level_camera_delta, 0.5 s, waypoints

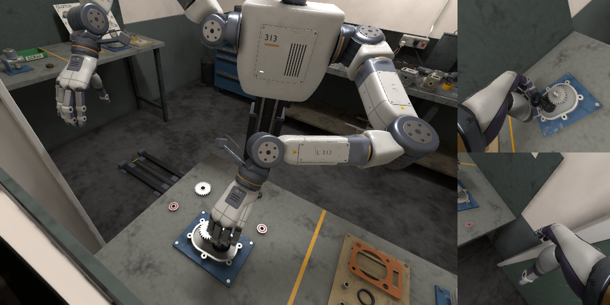R -347 336 525, 0 100 0, -18 0 -98, 96, tips 15 -12 123, 21 106 124, 4 106 125, -13 107 122, -28 104 102. L 21 493 279, 0 100 0, 59 1 80, 30, tips 15 -25 124, 21 -70 126, 3 -68 125, -12 -63 122, -27 -66 110. Base. Camera 607, 4 66 75, 100 -7 0

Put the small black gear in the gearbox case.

R500500500 L500534500501501500485t501490498i500507498m500503499r500500500l500499500 B500500500
